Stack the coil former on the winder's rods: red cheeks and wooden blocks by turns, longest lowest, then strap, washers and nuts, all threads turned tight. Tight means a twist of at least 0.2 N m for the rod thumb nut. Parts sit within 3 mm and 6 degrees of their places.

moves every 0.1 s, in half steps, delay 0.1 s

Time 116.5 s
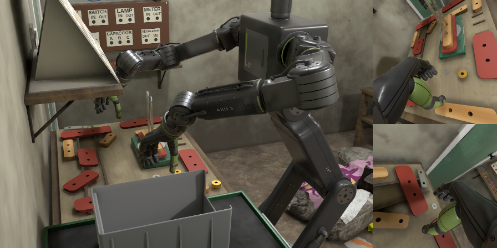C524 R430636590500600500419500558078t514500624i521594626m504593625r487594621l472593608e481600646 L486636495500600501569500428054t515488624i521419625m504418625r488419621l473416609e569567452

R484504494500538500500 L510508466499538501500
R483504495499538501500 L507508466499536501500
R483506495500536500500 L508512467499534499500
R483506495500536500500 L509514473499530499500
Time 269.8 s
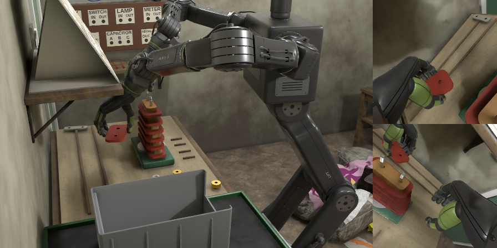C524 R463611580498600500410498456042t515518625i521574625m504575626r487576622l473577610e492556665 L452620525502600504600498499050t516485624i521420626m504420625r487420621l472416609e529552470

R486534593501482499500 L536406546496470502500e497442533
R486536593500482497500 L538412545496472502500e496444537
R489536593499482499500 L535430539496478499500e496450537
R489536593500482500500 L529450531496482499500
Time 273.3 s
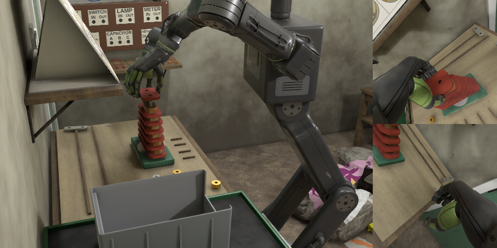C524 R457629622500600500426500433042t515518625i521574625m504575626r487576622l473577610e517567700 L471603550500600500596500528050t516485624i521420626m504420625r487420621l472416609e523532488

L503518497
L503512497
hold
hold
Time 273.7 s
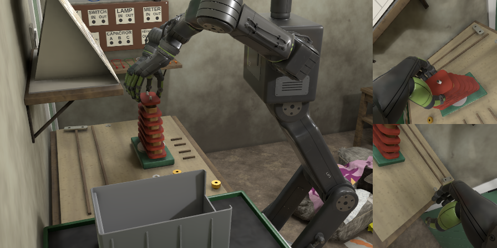C524 R457629622500600500426500433042t515518625i521574625m504575626r487576622l473577610e517567700 L472605550500600500596500528050t516485624i521420626m504420625r487420621l472416609e522533488

hold
L503502500
L501508499
L501512499
L503510497
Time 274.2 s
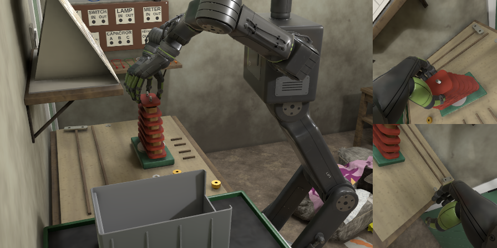C524 R457629622500600500426500433042t515518625i521574625m504575626r487576622l473577610e517567700 L471607550500600500596500528050t516485624i521420626m504420625r487420621l472416609e522534488

L504506498
hold
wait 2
L501498499t500487498i500508499m500504499r500502500
Lt500499500i500501500m500501500r500501500
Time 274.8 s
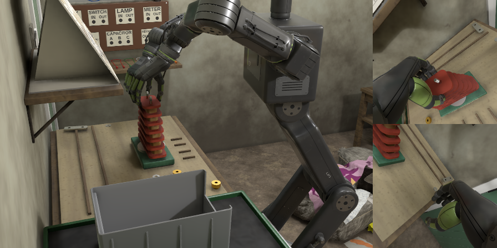C524 R457629622500600500426500433042t515518625i521574625m504575626r487576622l473577610e517567700 L472608550500600500596500528051t516485624i521420626m504420625r487420621l472416609e521535488

Lt500502500i500498500m500498500r500498500l500498500
Lt500503500i500495500m500495500r500495500
Lt500508500i500492500m500491500r500491500l501496500
Lm500494500r500494500l500497500
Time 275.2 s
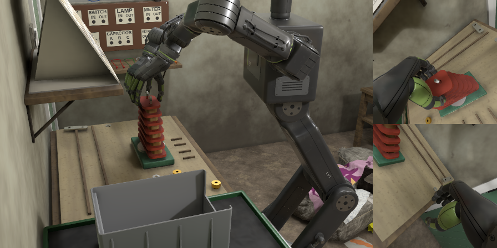C524 R457629622500600500426500433042t515518625i521574625m504575626r487576622l473577610e517567700 L471608550500600500596500528060t516490624i521415626m504415625r487415621l472413609e521535488

Lt499504500i500498500m500498500
Li500501500m500501500l500499500
hold
Lt500499500
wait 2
L504488493
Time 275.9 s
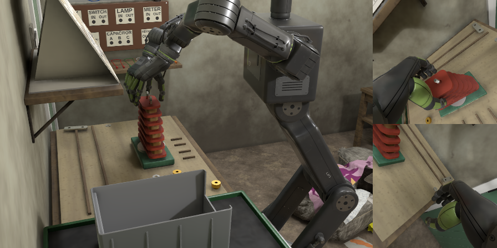C524 R457629622500600500426500433042t515518625i521574625m504575626r487576622l473577610e517567700 L471608550500600500596500528066t515494624i521413626m504413625r487412621l472410609e521535488

L508470485
L516456474500504500500e534480474
L526448462500506500500
L540450453500510500500
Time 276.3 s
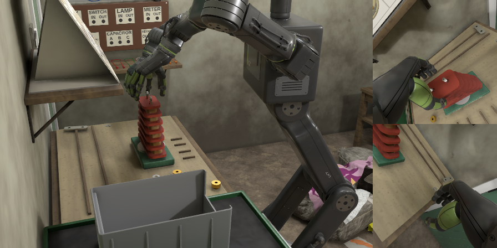C524 R457629622500600500426500433042t515518625i521574625m504575626r487576622l473577610e517567700 L473602547500600500597500526066t515494624i521413626m504413625r487412621l472410609e525532485

L555460445500514500500
L558474447500516500500
L550484456500514500500
L533490473500510500500
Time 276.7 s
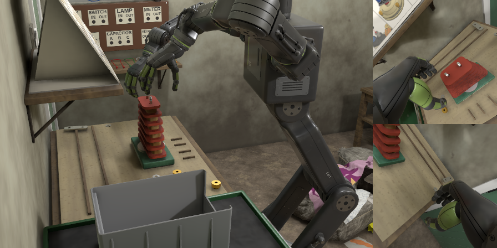C524 R457628622500600500426500433042t515518625i521574625m504575626r487576622l473577610e517567700 L485594535499600500599501515066t515494624i521413626m504413625r487412621l472410609e542534469

L515496489
hold
hold
hold
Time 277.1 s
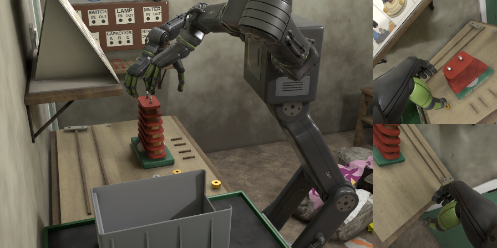C524 R457629622500600500426500433042t515518625i521574625m504575626r487576622l473577610e517567700 L487594534500600500599500513066t515494624i521413626m504413625r487412621l472410609e544535467

B500499503
B500496513
B500492528
B499487542
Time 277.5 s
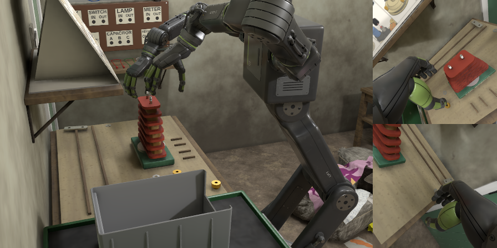C524 R456628620500600500428500431042t515518625i521574625m504575626r487576622l473577610e516567700 L488594532500600500599500516066t515494624i521413626m504413625r487412621l472410609e546535467

B499483554
L502496504 B500480563
B500479569
B500478572
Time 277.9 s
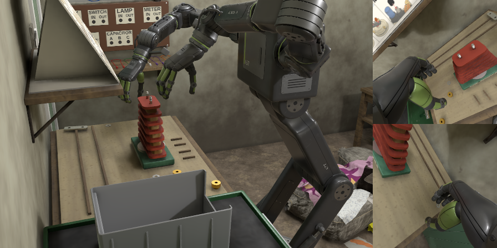C524 R450628604500600500443500418042t515518625i521574625m504575626r487576622l473577610e492567693 L498594524500600500594500535066t515494624i521413626m504413625r487412621l472410609e569535471

B500478573
B500479570
B500481565
B500483556
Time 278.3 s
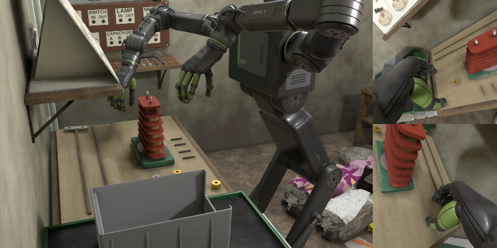C524 R447629584500600500461500408042t515518625i521574625m504575626r487576622l473577610e469567680 L511594517500600500584500554066t515494624i521413626m504413625r487412621l472410609e592535480

B500486544
B499490531
B499495517
R504498498500500500500
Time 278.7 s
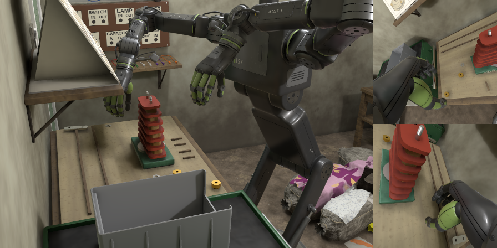C524 R447629576500600500471500404042t515518625i521574625m504575626r487576622l473577610e460567673 L518594515500600500579500562066t515494624i521413626m504413625r487412621l472410609e602535486

hold
hold
R501498501
hold
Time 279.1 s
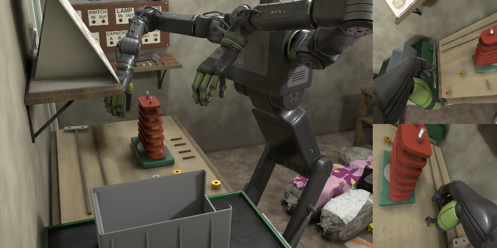C524 R447629575500600500471500404042t515518625i521574625m504575626r487576622l473577610e460568673 L518594514500600500579500562066t515494624i521413626m504413625r487412621l472410609e601535486

hold
hold
hold
hold
R485502508500496500500t501505499i500499500m500498499r500497500l500497500 L494508500500506500500t500488500i500511500m500512500r500512500l500511500
